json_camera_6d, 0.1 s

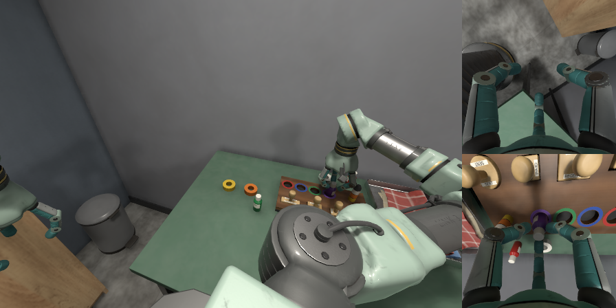R 367 107 642, 12 78 62, -58 -45 68, 30, tips 0 -24 146, 19 11 146, -20 11 146. L -424 176 362, -20 83 52, -88 -38 26, 67, tips 0 41 146, 36 -21 147, -36 -21 146. Base. Head -60 34. Camera 534, 0 -82 -57
{"right": {"position": [0.367, 0.107, 0.642], "rotation": [-0.805, 0.442, -0.397, -0.581, -0.448, 0.679], "gripper": 0.030, "thumb": [0.000, -0.024, 0.146], "index": [0.019, 0.011, 0.146], "middle": [-0.020, 0.011, 0.146]}, "left": {"position": [-0.424, 0.176, 0.362], "rotation": [-0.420, 0.411, -0.809, -0.885, -0.384, 0.264], "gripper": 0.067, "thumb": [0.000, 0.041, 0.146], "index": [0.036, -0.021, 0.147], "middle": [-0.036, -0.021, 0.146]}, "base": [0.000, 0.000, 0.000], "head": [-1.052, 0.601]}

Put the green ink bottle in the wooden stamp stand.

{"right": {"position": [0.367, 0.107, 0.642], "rotation": [-0.804, 0.442, -0.397, -0.581, -0.448, 0.679], "gripper": 0.037, "thumb": [0.000, -0.027, 0.146], "index": [0.023, 0.014, 0.147], "middle": [-0.023, 0.013, 0.146]}, "left": {"position": [-0.424, 0.176, 0.361], "rotation": [-0.420, 0.411, -0.809, -0.885, -0.383, 0.265], "gripper": 0.067, "thumb": [0.000, 0.042, 0.146], "index": [0.036, -0.021, 0.147], "middle": [-0.036, -0.021, 0.146]}, "base": [0.000, 0.000, 0.000], "head": [-1.052, 0.601]}
